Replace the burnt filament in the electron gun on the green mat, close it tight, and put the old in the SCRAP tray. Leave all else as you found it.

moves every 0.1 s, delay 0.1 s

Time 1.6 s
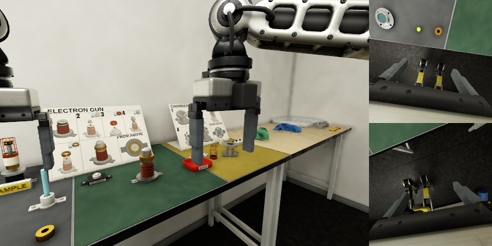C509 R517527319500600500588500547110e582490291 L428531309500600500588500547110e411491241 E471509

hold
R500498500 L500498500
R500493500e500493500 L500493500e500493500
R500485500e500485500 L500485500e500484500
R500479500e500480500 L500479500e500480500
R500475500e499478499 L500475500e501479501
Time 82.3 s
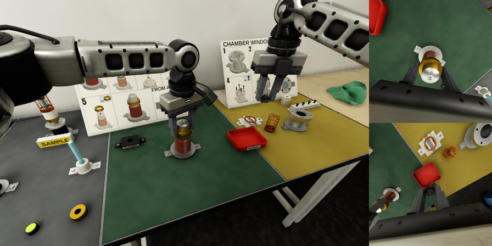C536 R559558355500600500600500490027e587523291 L498579344500600500415500447053e435520310 E505537

L500501500500518500500
L500501500500517500500
L500501500500517500500
L500501500500517500500
L500501500500517500500
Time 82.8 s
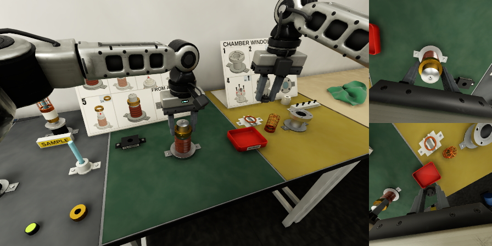C536 R559558355500600500600500490027e587523291 L498579344500600500402500478053e435521310 E505537

L500501500500520500500
L500501500500533500500e500500500
L500501500500546500500
L500501500500552500500
L500501500500549500500e501503501
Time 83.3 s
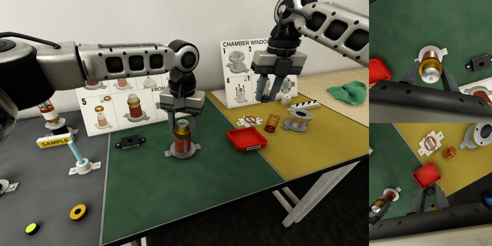C536 R559558355500600500600500490027e587523291 L498579344500600500408500539053e435522310 E505537

L500501500500530500500
L500501500500511500500
hold
hold
L500500500500499500511
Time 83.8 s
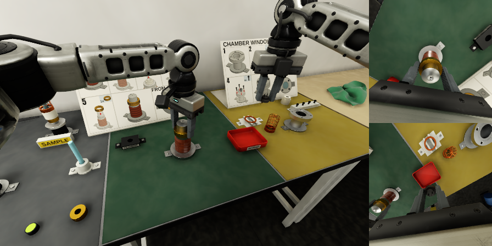C536 R559558355500600500600500490027e587523291 L498579344500600500429500571053e435523310 E505537

hold
L500500500500496500500
L500500500500477500500
L500500500500457500500
L500500500500449500500e500495499
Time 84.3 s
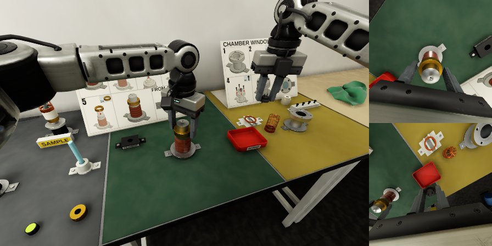C536 R559558355500600500600500490027e587523291 L498580344500600500414500551064e435523310 E505537

L500500500500447500500
L500499500500447500500
L500500500500447500500e501494499
L500500500500447500500
L500500500500447500500
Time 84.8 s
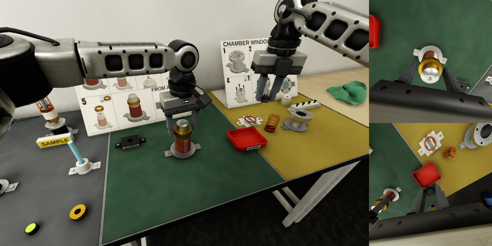C536 R559558355500600500600500490027e587523291 L498579344500600500407500464064e435521310 E505537

L500500500500447501500e502495499
L500500500500447500500
L500500500500447500500e502493499
L500500500499447500500
L500499500500447500500
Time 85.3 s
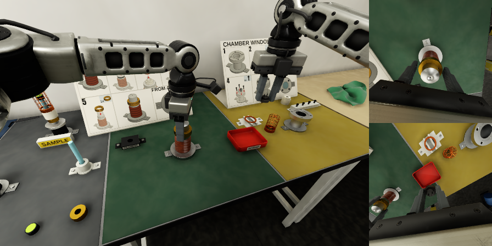C536 R559558355500600500600500490027e587523291 L498580344500600500491500400064e435518309 E505537

L500500500500447500500e501493498
L500500500500447500500
L500500500500447500500
L500500500500447500500e502493498
L500500500500447500500
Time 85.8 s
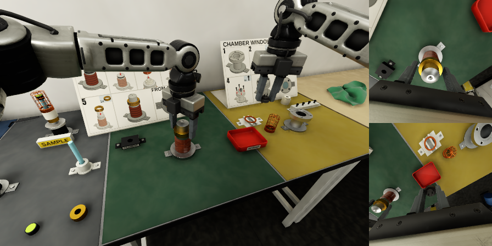C536 R559558355500600500600500490027e587523291 L498580344500600500580500440064e436515309 E505537

L500500500500447500500e502493498
L500500500500447500500
L500500500500447500500e503491497
L500500500500447500500
L500500500500447500500
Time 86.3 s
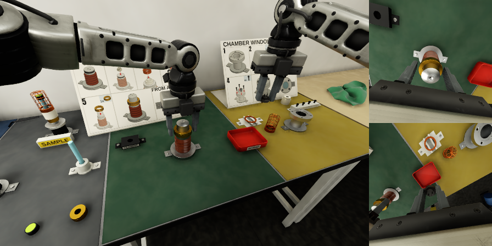C536 R559558355500600500600500490027e587523291 L498580344500600500593500536064e438511307 E505537

L500500500500447500500e504491497
L500500500500447500500
L500499500501447500500e505489496
L500500500501447500500
L500500500500451500500
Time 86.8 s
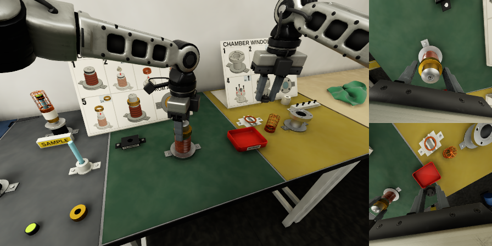C536 R559558355500600500600500490027e587523291 L498580344500600500528500596064e440506306 E505537

L500500500500469500500e504494497
hold
L500500500500499500500
hold
L500500500500500500478
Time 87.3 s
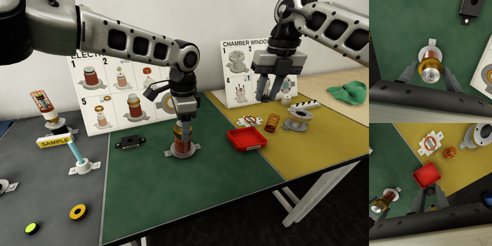C536 R559558355500600500600500490027e587523291 L498579344500600500481500598064e442503305 E505537

hold
hold
hold
L500500500500504500500
L500500500500523500500
L500500500500543500500e495507503
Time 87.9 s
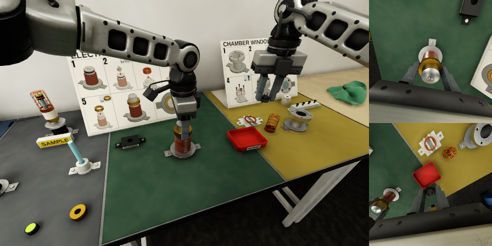C536 R559558355500600500600500490027e587523291 L498579344500600500483500599054e442504305 E505537

L500500500500551500500
L500500500500553500500
L500500500500553500500e495508503
L500500500500553500500
L500500500500553500500e497506502
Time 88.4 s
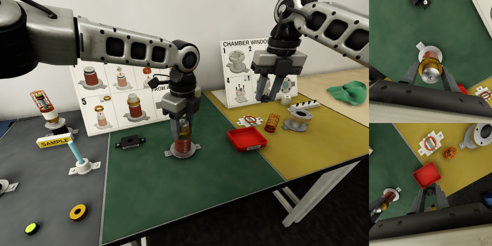C536 R559558355500600500600500490027e587523291 L498580344500600500568500573054e439508307 E505537

L500500500499553500500
L500500500499553500500
L500500500500553500500e497507502
L500500500500553500500
L500500500500554500500
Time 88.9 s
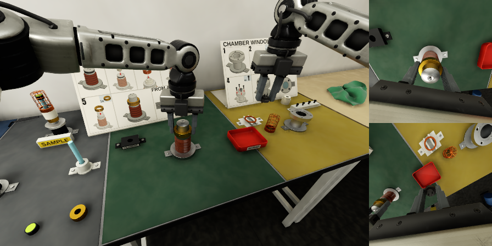C536 R559558355500600500600500490027e587523291 L498580344500600500598500481054e437513308 E505537

L500500500500554500500e498505501
L500500500500553500500
L500500500500553500500
L500500500500553500500e499505501
L500500500500553500500
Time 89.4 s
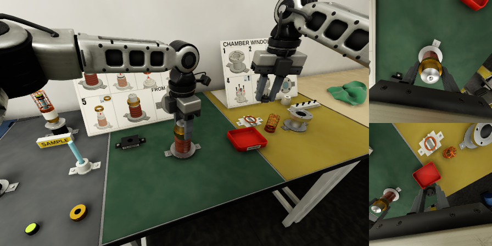C536 R559558355500600500600500490027e587523291 L498580344500600500535500406054e436517309 E505537

L500500500500553500500
L500500500500553500500e499504501
L500500500500553500500
L500500500500553500500
L500500500500554500500e498504500
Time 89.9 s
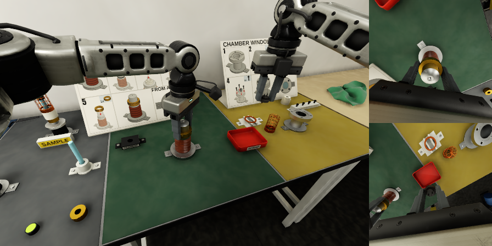C536 R559558355500600500600500490027e587523291 L498580344500600500447500415054e435520310 E505537

L500500500500554500500
L500500500500553500500
L500500500500553500500e499502500
L500500500500553500500
L500500500500553500500
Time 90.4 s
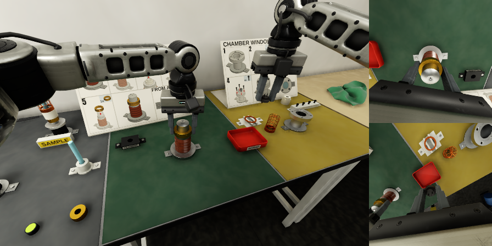C536 R559558355500600500600500490027e587523291 L498580344500600500401500510054e435522310 E505537

L500500500500550500500e499502500
L500500500500531500500
hold
hold
L500500500500500500500
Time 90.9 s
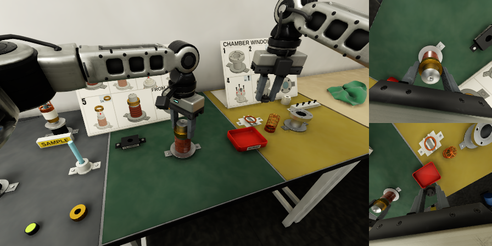C536 R559558355500600500600500490027e587523291 L498580344500600500429500570054e435523310 E505537

L500500500500500500510
hold
hold
hold
L500500500500496500500
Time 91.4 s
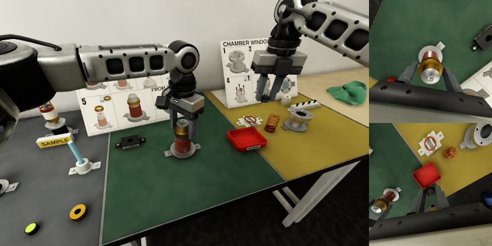C536 R559558355500600500600500490027e587523291 L498580344500600500429500570064e435523310 E505537

L500500500500477500500
L500500500500457500500
L500500500500448500500e502496500
L500500500500446500500
L500500500500446500500
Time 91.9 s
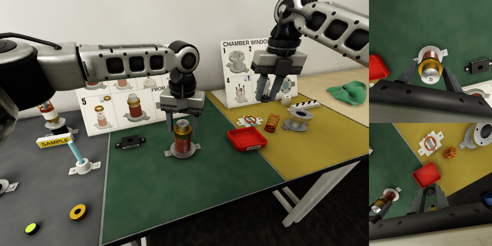C536 R559558355500600500600500490027e587523291 L498580344500600500401500513064e435522310 E505537

L500500500500446500500e501494499
L500500500500446500500
L500499500500446500500
L500500500500446500500e501495499
L500500500500446500500
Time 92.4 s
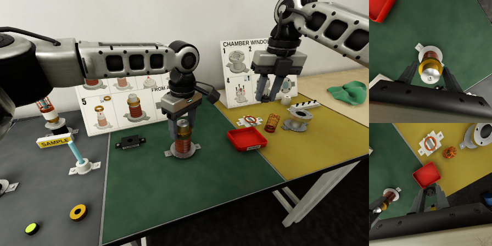C536 R559558355500600500600500490027e587523291 L498580344500600500438500421064e435520310 E505537

L500500500500446500500e501492498
L500500499500446500500
L500499500500446500500
L500500500500446500500e502495499
L500500500500446500500
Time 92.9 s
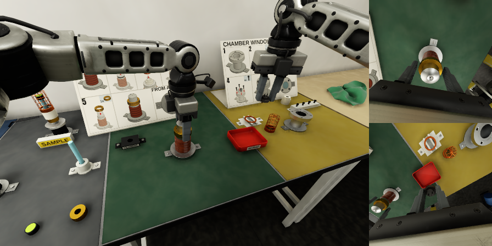C536 R559558355500600500600500490027e587523291 L498580344500600500536500407064e436517309 E505537

L500500500500446500500e502493498
L500500500500446499500
L500500500500450500500
L500500500500469500500e502495499
L500500500500489500500
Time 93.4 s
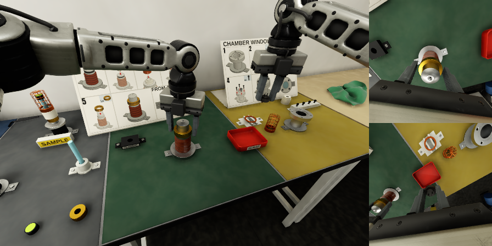C536 R559558355500600500600500490027e587522291 L498580344500600500597500476064e437514308 E505537

hold
hold
L500500500500501500478
hold
hold
hold
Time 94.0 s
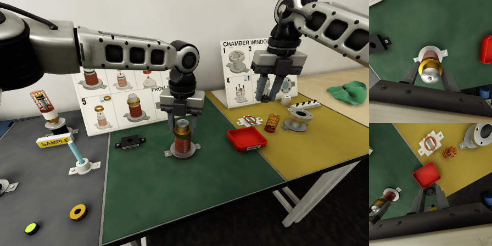C536 R559558355500600500600500490027e587523291 L498580344500600500598500479053e437513308 E505537

L500500500500503500500
L500500500500522500500
L500500500500542500500e498505501
L500500500500551500500
L500500500500552500500
